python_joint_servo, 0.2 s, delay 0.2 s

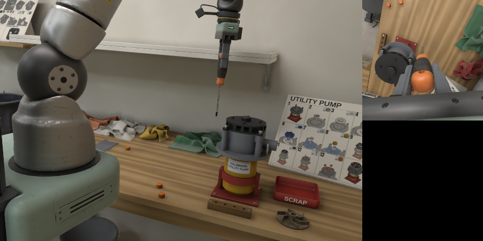R joints 21 26 14 84 -5 71 -131, 579 -97 387, -1 3 -100, 82 57 1, 31. Torso joints 581. Base. Camera -325 -480 448, 84 48 -25, 51 -86 7
arm.servo_j([0.366, 0.458, 0.249, 1.469, -0.088, 1.238, -2.295])
arm.gripper.move(0.031)
torso.move(0.581)
base.move(0.000, 0.000, 0.000)

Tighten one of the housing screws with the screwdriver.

arm.servo_j([0.470, 0.428, 0.282, 1.356, -0.111, 1.386, -2.621])
arm.gripper.move(0.022)
